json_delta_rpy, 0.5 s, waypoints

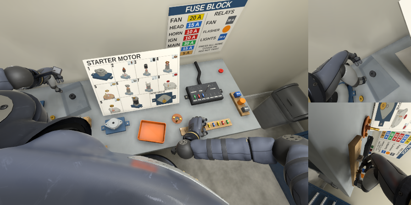R 407 -129 20, 47 -72 -51, 82 57 -5, 7, tips 18 31 107, 18 61 108, 7 44 68, -10 41 61, -21 40 55. L 278 573 160, 0 0 -100, -75 -66 0, 44, tips 15 -17 124, 23 -77 125, 6 -76 125, -10 -40 66, -21 -39 60. Base. Head 23 63. Camera 108 25 708, 42 18 -89, 39 -92 0

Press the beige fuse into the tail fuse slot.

{"right": {"position": {"x": 0.5, "y": -0.5, "z": -3.0}, "grip": 0.05, "thumb": {"thumb_x": -0.3, "thumb_y": 0.5, "thumb_z": -1.4}, "index": {"index_x": 0.3, "index_y": -2.2, "index_z": -1.0}, "middle": {"middle_x": 0.0, "middle_y": 0.0, "middle_z": -0.1}, "ring": {"ring_x": -0.2, "ring_y": -0.7, "ring_z": 0.8}, "little": {"little_x": 0.3, "little_y": 0.0, "little_z": -0.2}}, "left": {"position": {"x": 0.1, "y": 0.0, "z": 0.0}, "thumb": {"thumb_x": -0.2, "thumb_y": 0.2, "thumb_z": 0.0}, "middle": {"middle_x": 0.0, "middle_y": 0.8, "middle_z": 0.5}, "ring": {"ring_x": 0.0, "ring_y": 0.0, "ring_z": 0.4}, "little": {"little_x": 0.6, "little_y": 0.4, "little_z": 0.1}}, "base": {"forward": 0.1, "left": 0.0, "turn_left": 0.0}, "head": {"pan": -0.1, "tilt": -0.1}}
